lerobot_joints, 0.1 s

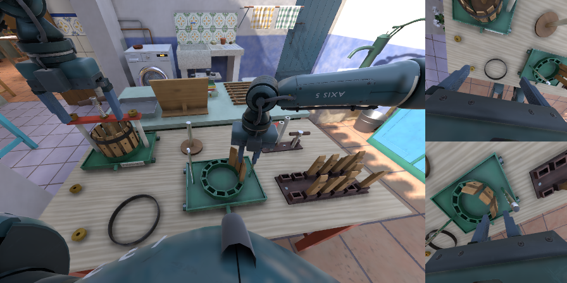R joints 110 25 -107 106 -75 78 -101, 407 -61 171, -1 -1 -100, -2 -100 1, 31. L joints 146 67 -124 110 -64 103 -125, 369 338 319, -2 1 -100, 26 -96 -1, 110. Torso joints 336. Base. Head 7 43. Camera 111 11 509, 73 9 -68, 12 -99 0
{"right_j1.pos": 109.5, "right_j2.pos": 24.5, "right_j3.pos": -107.3, "right_j4.pos": 106.2, "right_j5.pos": -74.7, "right_j6.pos": 77.8, "right_j7.pos": -101.5, "right_grip.pos": 28, "left_j1.pos": 146.4, "left_j2.pos": 66.7, "left_j3.pos": -123.6, "left_j4.pos": 110.0, "left_j5.pos": -64.3, "left_j6.pos": 102.6, "left_j7.pos": -125.2, "left_grip.pos": 100, "t1.pos": 335.7, "forward.pos": 0.0, "left.pos": 0.0, "turn_left.pos": 0.0, "pan.pos": 7.1, "tilt.pos": 42.9}

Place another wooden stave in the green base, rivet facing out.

{"right_j1.pos": 111.2, "right_j2.pos": 29.8, "right_j3.pos": -107.8, "right_j4.pos": 110.4, "right_j5.pos": -74.4, "right_j6.pos": 78.4, "right_j7.pos": -96.2, "right_grip.pos": 28, "left_j1.pos": 146.4, "left_j2.pos": 66.7, "left_j3.pos": -123.6, "left_j4.pos": 110.0, "left_j5.pos": -64.3, "left_j6.pos": 102.7, "left_j7.pos": -125.1, "left_grip.pos": 100, "t1.pos": 335.6, "forward.pos": -0.1, "left.pos": -0.1, "turn_left.pos": 0.0, "pan.pos": 7.1, "tilt.pos": 42.9}
